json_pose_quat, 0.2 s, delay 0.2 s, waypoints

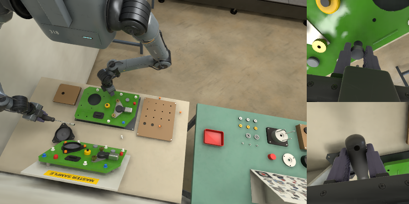R 329 -285 146, 0 0 -100, -100 4 0, 33. L 60 49 81, 1 0 -100, -71 -71 0, 26. Base. Camera 541 373 1135, -40 -2 -92, -16 99 5
{"right": {"position": [0.329, -0.285, 0.146], "rotation": [0.001, 0.692, -0.722, -0.002], "gripper": 0.033}, "left": {"position": [0.060, 0.049, 0.081], "rotation": [0.001, 0.924, -0.383, 0.003], "gripper": 0.026}, "base": [0.000, 0.000, 0.000]}

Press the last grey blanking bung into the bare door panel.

{"right": {"position": [0.329, -0.285, 0.147], "rotation": [0.000, 0.692, -0.722, -0.003], "gripper": 0.001}, "left": {"position": [0.060, 0.047, 0.071], "rotation": [0.001, 0.922, -0.387, 0.004], "gripper": 0.000}, "base": [0.000, 0.001, 0.000]}
